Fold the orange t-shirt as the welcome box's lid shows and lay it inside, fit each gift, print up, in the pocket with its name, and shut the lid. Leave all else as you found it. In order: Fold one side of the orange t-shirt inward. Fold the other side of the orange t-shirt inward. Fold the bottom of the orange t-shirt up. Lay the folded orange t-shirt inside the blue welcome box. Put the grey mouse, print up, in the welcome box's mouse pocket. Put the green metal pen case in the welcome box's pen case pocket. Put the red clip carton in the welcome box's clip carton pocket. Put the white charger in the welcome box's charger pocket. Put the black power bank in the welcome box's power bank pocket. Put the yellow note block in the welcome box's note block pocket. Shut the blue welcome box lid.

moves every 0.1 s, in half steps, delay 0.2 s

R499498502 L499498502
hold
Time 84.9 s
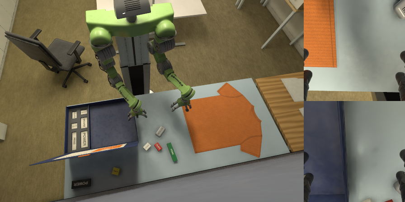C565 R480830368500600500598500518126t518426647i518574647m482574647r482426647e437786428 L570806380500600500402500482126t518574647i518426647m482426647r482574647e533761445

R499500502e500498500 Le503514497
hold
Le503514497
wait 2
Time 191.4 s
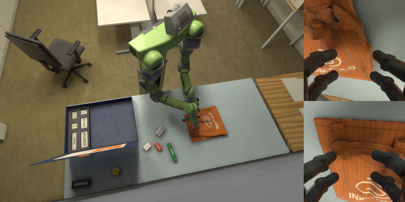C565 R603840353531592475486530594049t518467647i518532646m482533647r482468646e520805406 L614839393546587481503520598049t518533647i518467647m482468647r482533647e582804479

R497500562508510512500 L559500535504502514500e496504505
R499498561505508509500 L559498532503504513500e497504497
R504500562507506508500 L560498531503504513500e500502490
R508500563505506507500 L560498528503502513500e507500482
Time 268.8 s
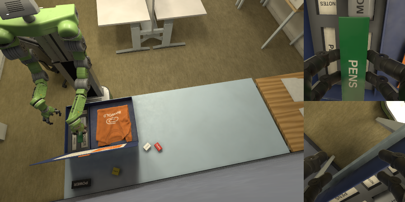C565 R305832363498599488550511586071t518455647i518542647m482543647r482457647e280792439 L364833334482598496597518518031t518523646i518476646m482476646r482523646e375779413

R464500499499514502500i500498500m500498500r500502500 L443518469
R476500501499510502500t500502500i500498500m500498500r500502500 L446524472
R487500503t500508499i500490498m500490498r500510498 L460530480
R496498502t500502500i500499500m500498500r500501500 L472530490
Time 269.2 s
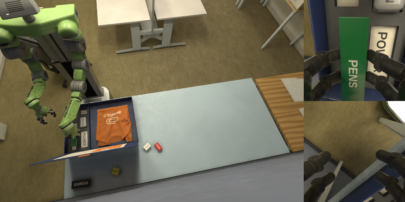C565 R295832362496599487562512577063t518460647i518538647m482539647r482462647e278793442 L350837326481598497597519518031t518523646i518476646m482476646r482523646e368774404

Rt500501500i500501500m500501500 L486528499
L492522501
L499514502
L500504503500500500500
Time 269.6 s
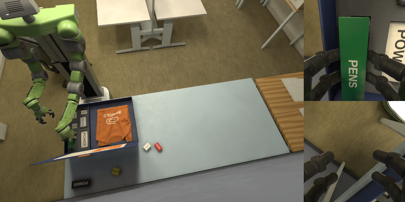C565 R293832362496599487563513577057t518463646i518536647m482536647r482464647e278793442 L344843324481598496597519518031t518523646i518476646m482476646r482523646e366773402

hold
hold
hold
hold
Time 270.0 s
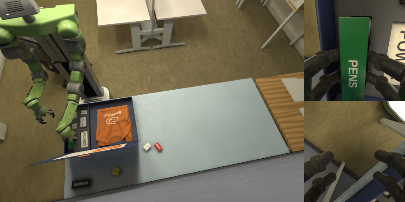C565 R294832362496599487563513577057t518463646i518537646m482537647r482463647e278793442 L344845324481598496597519518031t518523646i518476646m482476646r482523646e366773402

hold
R503498503
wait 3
L500502503
L500506503
L502510501
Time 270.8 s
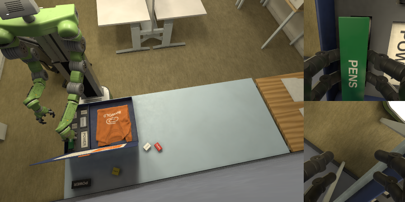C565 R294832362496599487563513577057t518463646i518537646m482537647r482463647e278793442 L344845324481598496597519518031t518523646i518476646m482476646r482523646e366774402

L502514501
L503518503
L502520504
L500518503
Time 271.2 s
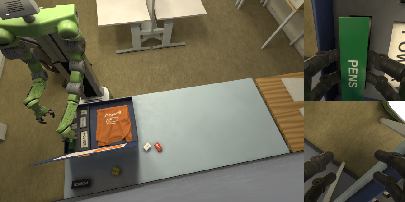C565 R294832362496599487563513577057t518463646i518537646m482537647r482463647e278793442 L344848323481598497597519518031t518523646i518476646m482476646r482523646e366774401

L500516503
L500512503
L500508503
L502502501
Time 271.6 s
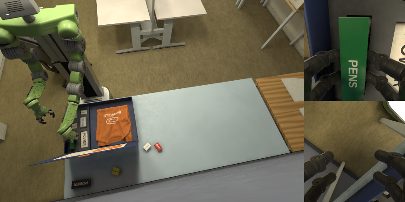C565 R294832362496599487563513577057t518463646i518537646m482537647r482463647e278793442 L344852324481598497597519518031t518523646i518476646m482476646r482523646e366774401

hold
hold
hold
L500500503
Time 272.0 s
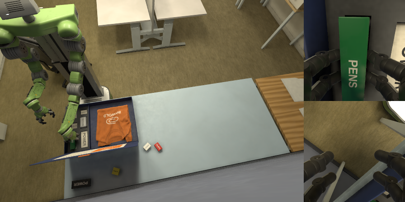C565 R294832362496599487563513577057t518463646i518537646m482537647r482463647e278793442 L345853323481598496597519518031t518523646i518476646m482476646r482523646e366774401

L500504503
L500506503
L500506503
L500506503
L500506503
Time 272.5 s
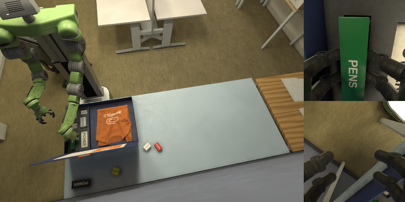C565 R294832362496599487563513577057t518463646i518537646m482537647r482463647e278793442 L344854323481598496597519518031t518523646i518476646m482476646r482523646e366774400

hold
hold
Lt500491497i500512497m500512497r500488496
L503498503t500497499i500504499m500504499r500496499
Lt500501500i500499500m500499500r500501500
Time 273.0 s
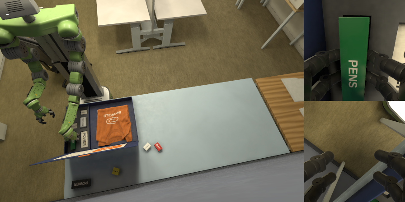C565 R294832362496599487563513577057t518463646i518537646m482537647r482463647e278793442 L344855324481598497597519518031t518523646i518475646m482476646r482523646e366773400

Lt500501500i500499500m500499500r500501500
Lt500502500i500499500m500499500r500502500
Lt500503500i500498500m500498500r500502500
Lt500504500i500497500m500497500r500503500
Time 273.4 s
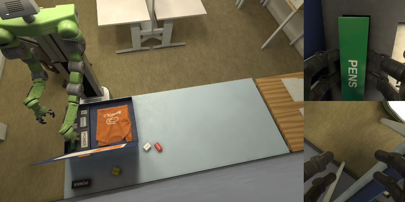C565 R294832362496599487563513577057t518463646i518537646m482537647r482463647e278793442 L345855323481598496597519518034t518524646i518473647m482474647r482525646e366773400

Lt500504500
L500490503i500499500m500499500
L503476503t500503500i500501500
L509454505t500501500i500501500r500501500
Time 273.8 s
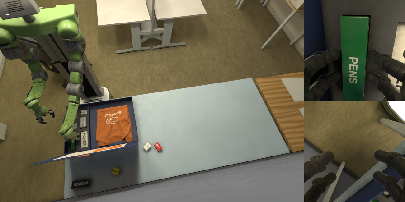C565 R294832362496599487563513577057t518463646i518537646m482537647r482463647e278793442 L345855324481598496597519518041t518527646i518471647m482471647r482527646e366774400

L515436507
L524430515r500501500e513510519
L535432518502496501500
L540446524503486500500
